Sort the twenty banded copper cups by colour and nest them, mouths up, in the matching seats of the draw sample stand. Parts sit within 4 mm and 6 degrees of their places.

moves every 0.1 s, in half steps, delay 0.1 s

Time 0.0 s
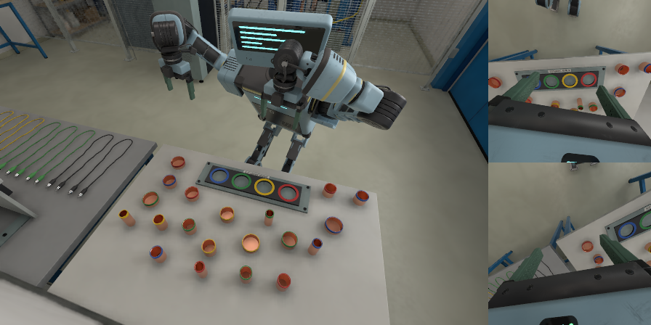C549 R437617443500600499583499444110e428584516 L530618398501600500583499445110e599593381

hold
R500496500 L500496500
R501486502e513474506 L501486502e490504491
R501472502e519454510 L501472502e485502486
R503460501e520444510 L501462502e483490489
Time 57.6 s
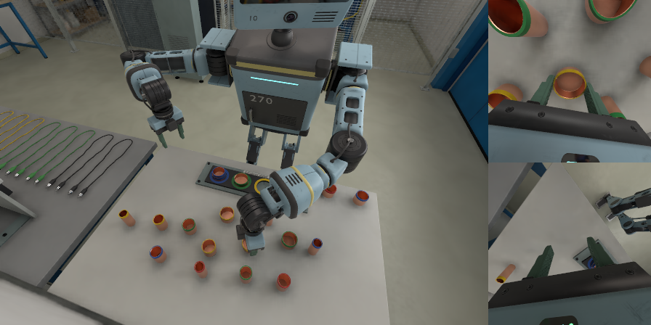C549 R431645403500600500573500568065e390600468 L506678315500600500521500402056e571611355

L500444506e512464492
L504422516e519458489
L508414533e534456488
L514414550e543456489
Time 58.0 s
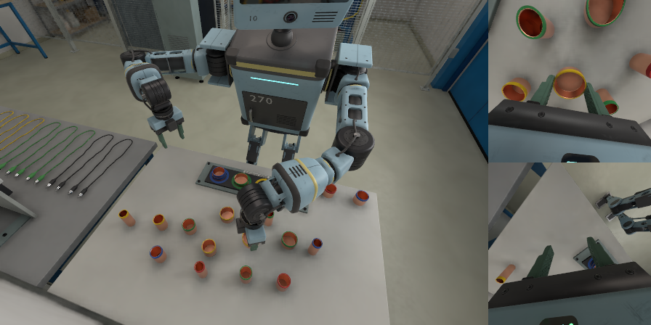C549 R431646403500600500573499568065e390600468 L506670316500600499521499402056e574605354

L517438572502500499500e550468491
L521458588e550478493
L525488599e549494495
L524504602e542502498
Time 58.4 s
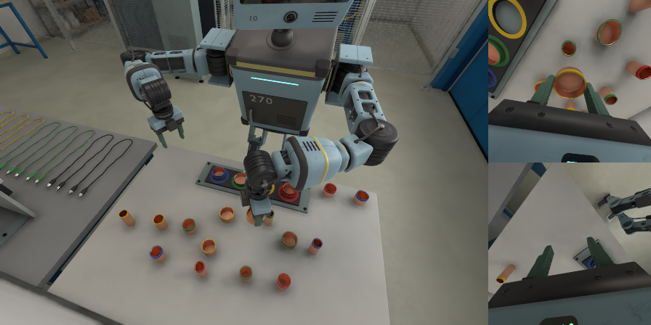C549 R431646403501600500573499568065e390600468 L510653331500600499521499402056e585597352

L523526600e533512499
L522538598e525520499
L523546594e517526500
L521550588502500499500e509528501
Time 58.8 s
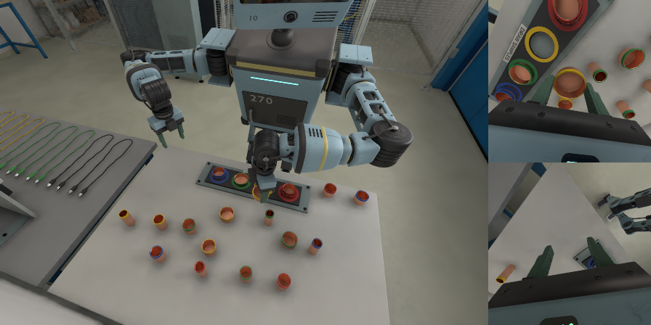C549 R431646403501600500573499568065e390600468 L515657352499600499521499402056e592599351

L518552574e505530502
L513548555502500499500e501528502
L508538533
L504526518
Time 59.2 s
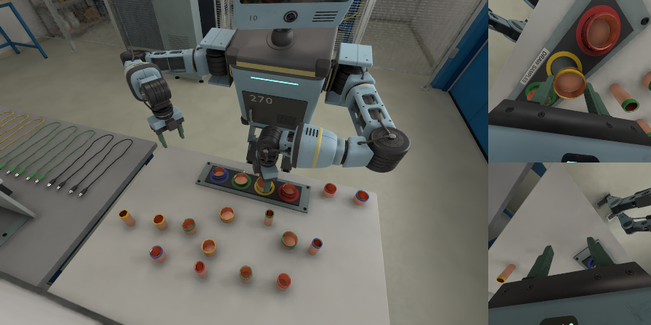C549 R431645403500600500573500568065e390600468 L519668368500600499521499402056e594605351

L500510506
hold
L500498500
hold
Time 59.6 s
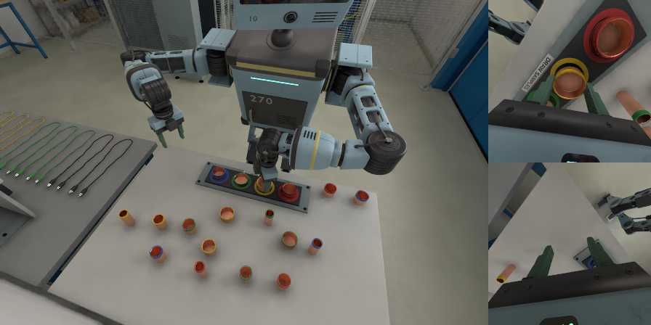C549 R431645403500600500573500568065e390600468 L520672370500600500521500402056e594607352

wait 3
L500502500
L501506502
L503508503
L501510502
L500512500
